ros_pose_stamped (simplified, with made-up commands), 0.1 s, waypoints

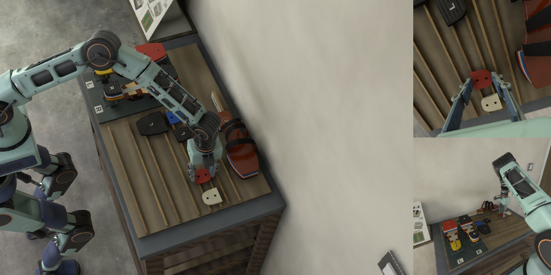R 569 -276 43, 0 0 -100, 100 -9 0, 52. Base. Camera 191 -1049 1612, 24 48 -84, 93 -37 5
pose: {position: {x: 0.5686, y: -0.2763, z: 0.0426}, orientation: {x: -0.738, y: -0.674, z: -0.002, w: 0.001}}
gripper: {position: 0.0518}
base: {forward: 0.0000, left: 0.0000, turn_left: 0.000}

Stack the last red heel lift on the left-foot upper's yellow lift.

pose: {position: {x: 0.5631, y: -0.2633, z: 0.0626}, orientation: {x: -0.735, y: -0.678, z: -0.003, w: 0.000}}
gripper: {position: 0.0493}
base: {forward: 0.0001, left: -0.0004, turn_left: 0.000}
